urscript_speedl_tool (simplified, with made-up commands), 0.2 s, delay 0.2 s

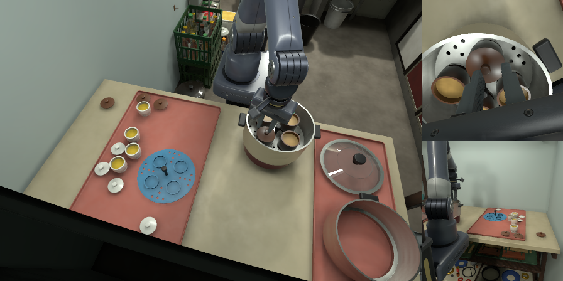R 173 554 387, 1 100 2, -86 0 51, 25. Base. Camera 738, 1 86 52, 100 -1 0

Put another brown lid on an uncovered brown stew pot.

speedl(in_tool([0.001, 0.226, 0.009, 0.00, 0.00, 0.00]), a=5)
rq_move(197)
set_base([0.000, 0.000, 0.00])
